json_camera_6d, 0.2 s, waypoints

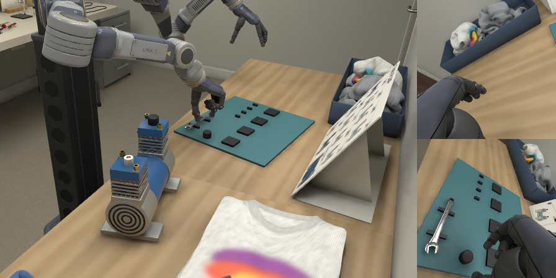R -9 -70 1228, -5 87 48, 77 -27 58, 23, tips 15 20 124, 15 73 126, 7 44 74, -10 40 66, -21 39 60. L 149 -370 1606, -5 87 49, -99 -11 11, 96, tips 15 12 123, 21 -106 124, 4 -106 125, -13 -107 122, -28 -104 102. Base. Camera 1425, 5 -87 -49
{"right": {"position": [-0.009, -0.070, 1.228], "rotation": [-0.641, -0.400, 0.655, 0.765, -0.273, 0.583], "gripper": 0.023, "thumb": [0.015, 0.020, 0.124], "index": [0.015, 0.073, 0.126], "middle": [0.007, 0.044, 0.074], "ring": [-0.010, 0.040, 0.066], "little": [-0.021, 0.039, 0.060]}, "left": {"position": [0.149, -0.370, 1.606], "rotation": [-0.153, 0.474, -0.867, -0.987, -0.114, 0.112], "gripper": 0.096, "thumb": [0.015, 0.012, 0.123], "index": [0.021, -0.106, 0.124], "middle": [0.004, -0.106, 0.125], "ring": [-0.013, -0.107, 0.122], "little": [-0.028, -0.104, 0.102]}, "base": [0.000, 0.000, 0.000]}

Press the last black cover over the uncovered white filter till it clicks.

{"right": {"position": [-0.002, -0.057, 1.254], "rotation": [-0.644, -0.398, 0.653, 0.763, -0.280, 0.582], "gripper": 0.024, "thumb": [0.015, 0.019, 0.124], "index": [0.015, 0.074, 0.126], "middle": [0.006, 0.044, 0.074], "ring": [-0.010, 0.040, 0.066], "little": [-0.021, 0.039, 0.060]}, "left": {"position": [0.149, -0.369, 1.606], "rotation": [-0.165, 0.476, -0.864, -0.985, -0.117, 0.124], "gripper": 0.096, "thumb": [0.015, 0.012, 0.123], "index": [0.021, -0.106, 0.124], "middle": [0.004, -0.106, 0.125], "ring": [-0.013, -0.107, 0.122], "little": [-0.028, -0.104, 0.102]}, "base": [0.000, 0.000, 0.000]}
